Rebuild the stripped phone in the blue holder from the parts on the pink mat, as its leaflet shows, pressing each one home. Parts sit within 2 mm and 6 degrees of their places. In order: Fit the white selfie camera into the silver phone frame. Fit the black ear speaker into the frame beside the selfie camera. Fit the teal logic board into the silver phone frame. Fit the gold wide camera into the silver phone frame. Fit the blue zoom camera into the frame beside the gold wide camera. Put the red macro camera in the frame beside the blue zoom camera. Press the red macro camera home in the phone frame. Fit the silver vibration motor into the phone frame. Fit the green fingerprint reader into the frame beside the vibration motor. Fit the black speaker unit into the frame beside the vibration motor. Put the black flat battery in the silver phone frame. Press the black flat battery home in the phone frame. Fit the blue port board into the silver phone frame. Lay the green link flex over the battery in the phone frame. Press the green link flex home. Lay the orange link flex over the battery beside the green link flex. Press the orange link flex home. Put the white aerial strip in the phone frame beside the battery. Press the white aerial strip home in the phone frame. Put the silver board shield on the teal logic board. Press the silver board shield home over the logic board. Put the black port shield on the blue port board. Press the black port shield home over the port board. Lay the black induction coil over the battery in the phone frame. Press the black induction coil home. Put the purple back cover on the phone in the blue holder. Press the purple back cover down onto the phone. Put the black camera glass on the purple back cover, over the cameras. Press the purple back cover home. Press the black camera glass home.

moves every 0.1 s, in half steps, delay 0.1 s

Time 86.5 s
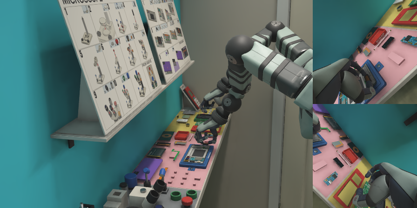C516 R555623626499600499405500530020t514516591i514562591m505536562r491534556e630542652 L545640580501600500597499474009t515476591i515446592m506463553r492464547e565541530

L501498498
hold
L502504499
L502510499500502500500
L502510499
L501508498t499495498
L501508496
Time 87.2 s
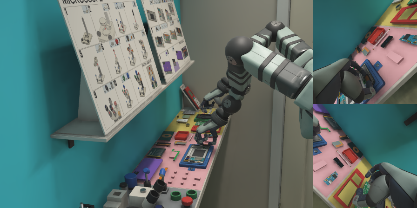C516 R555623626499600499405500530020t514516591i514562591m505536562r491534556e630542652 L545642580501600500596499473009t515476591i515446592m506463553r492464547e565543530

L501510496
L501514498
L501518498e487522501
Le486522498
hold
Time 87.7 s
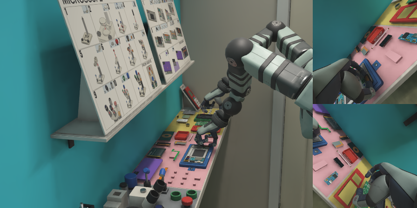C516 R556623626499600499405499530020t514516591i514562591m505536562r491534556e629542652 L545643580500600500596500473010t515477590i515446591m506463553r492464547e564544531

L501506496
L501498496e491506493
hold
L501498496
L501498496500500500500
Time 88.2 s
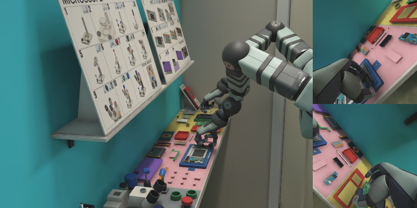C516 R555623626499600499405500530020t514516591i514562591m505536562r491534556e629542652 L545642580501600500596499473010t515477591i515447592m506463553r492464547e562545529

hold
Lt500495498i501505498
Lt500498499i500502499
Lt500501500i500499500
hold
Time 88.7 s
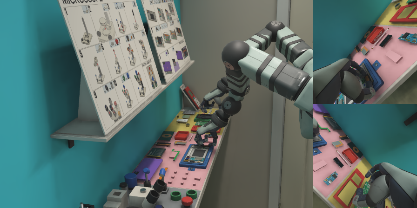C516 R555623626499600499405500530020t514516591i514562591m505536562r491534556e629542652 L545642580501600500596499473010t515477591i515446592m506463553r492464547e562545529

Lt500502500i500499500
Li500498500
Lt499504500i499495500m500501503r500501503
Li499495500m500500505r500501504
Lt499502500m500500506r500500505
Li500498499m500500505r500501505
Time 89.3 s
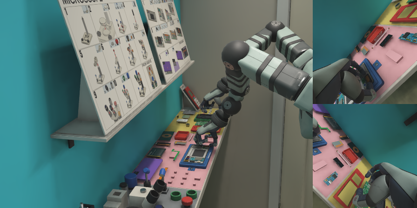C516 R555623626499600499405500530020t514516591i514562591m505536562r491534556e629542652 L545642580501600500596499473016t514481591i514442592m506463555r492465549e562545529

Lm500500504r500501504
L501494498m500500503r500501503
L501488498
L499482498r500500501
L495476496500502500500r500500501
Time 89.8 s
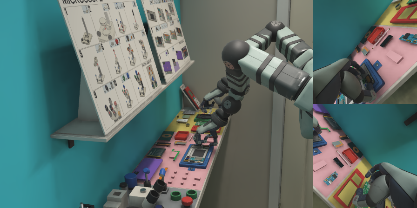C516 R555623626499600499405500530020t514516591i514562591m505536562r491534556e630542652 L545641580501600500596499473017t514481591i514440591m506463562r492466555e563544529

L487472496499510504500
L482470497496518507500
L478470496495524509500
L478472496495528509500
L483478495496526507500
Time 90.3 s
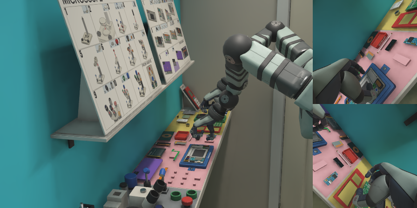C516 R555623626499600499405500530020t514516591i514562591m505536562r491534556e630542652 L541635580496600497593502462017t514481591i514440591m506463562r492466555e563539524

L487484496496520505500
L492492498499510504500
L499496498
hold
hold
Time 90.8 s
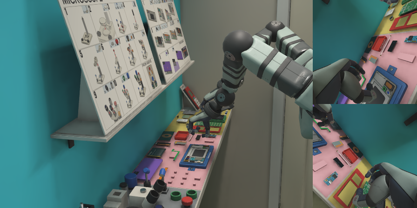C516 R555623626499600499405500530020t514516591i514562591m505536562r491534556e630542652 L537631579492600496586505449017t514481591i514440591m506463562r492466555e562537520

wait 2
L492500498499508502500t500504500i500496500
L482500497496516505500t499507500i499493500
L473502494495526509500t499510501i499490501
L467502493495532511500t499511505i499490505
L464502494495534511500t499511509i499491509
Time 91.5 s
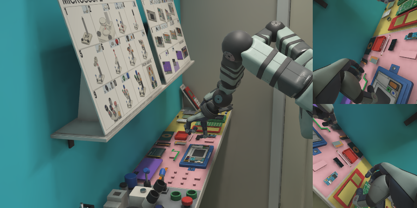C516 R555623626499600499405500530020t514516591i514562591m505536562r491534556e630542652 L534631579487599495579507440027t513488591i513433592m506463562r492466555e560537517

L464502496495536511500t500511511i500489512
L464502494495536511500t501511509i500491509
L462502493495536511500t501510504i501492504
L462502493495536511500t500508500i500493499
L462502493494536513500e479518471
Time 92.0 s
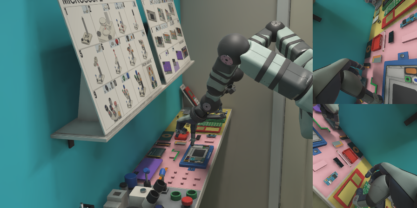C516 R555623626499600499405500530020t514516591i514562591m505536562r491534556e630542652 L523632578476597496555510417054t513506604i513416605m506463562r492466555e556538509

L463504492494536513500
L463504492495536511500i500497499
L462504493495536511500
L464504494494536513500
L465506492492536512500
